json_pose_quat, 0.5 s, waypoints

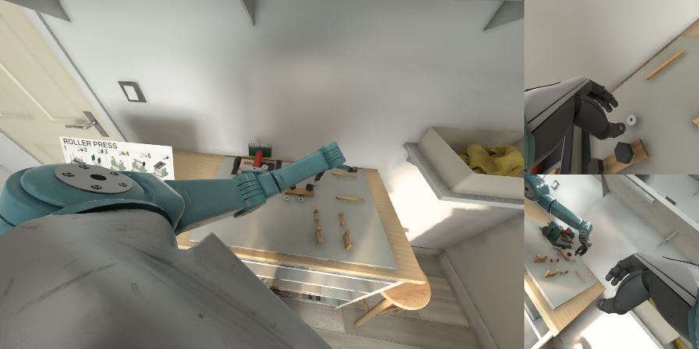R 451 -295 1164, 27 38 -88, 51 72 47, 40, tips 15 19 125, 24 74 126, 6 74 125. L 615 210 967, 2 1 -100, -80 -60 -3, 34, tips 15 -22 124, 24 -71 125, 6 -71 125. Base. Head 41 47. Camera 91 52 1502, 51 45 -73, 66 -76 0
{"right": {"position": [0.451, -0.295, 1.164], "rotation": [0.072, 0.293, 0.926, 0.229], "gripper": 0.040, "thumb": [0.015, 0.019, 0.125], "index": [0.024, 0.074, 0.126], "middle": [0.006, 0.074, 0.125]}, "left": {"position": [0.615, 0.210, 0.967], "rotation": [0.011, -0.895, 0.445, -0.006], "gripper": 0.034, "thumb": [0.015, -0.022, 0.124], "index": [0.024, -0.071, 0.125], "middle": [0.006, -0.071, 0.125]}, "base": [0.000, 0.000, 0.000], "head": [0.714, 0.821]}

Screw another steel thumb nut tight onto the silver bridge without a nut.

{"right": {"rotation": [0.072, 0.293, 0.925, 0.229]}, "left": {"position": [0.622, 0.207, 0.909], "rotation": [-0.001, -0.906, 0.424, -0.001], "thumb": [0.015, -0.023, 0.124], "index": [0.024, -0.071, 0.126]}, "head": [0.712, 0.821]}
